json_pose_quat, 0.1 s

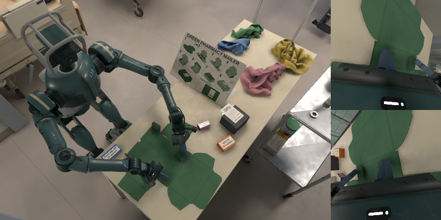R 707 -94 25, 59 36 -72, -3 -88 -47, 0. L 711 75 25, 57 -38 -73, -1 -89 45, 0. Base. Camera 909 -384 1248, -31 43 -85, 81 58 0
{"right": {"position": [0.707, -0.094, 0.025], "rotation": [0.225, -0.924, 0.089, -0.297], "gripper": 0.000}, "left": {"position": [0.711, 0.075, 0.025], "rotation": [0.225, 0.928, 0.064, 0.291], "gripper": 0.000}, "base": [0.000, 0.000, 0.000]}

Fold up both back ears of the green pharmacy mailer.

{"right": {"position": [0.706, -0.093, 0.061], "rotation": [0.200, -0.930, 0.079, -0.298], "gripper": 0.004}, "left": {"position": [0.711, 0.073, 0.062], "rotation": [0.205, 0.933, 0.057, 0.290], "gripper": 0.002}}
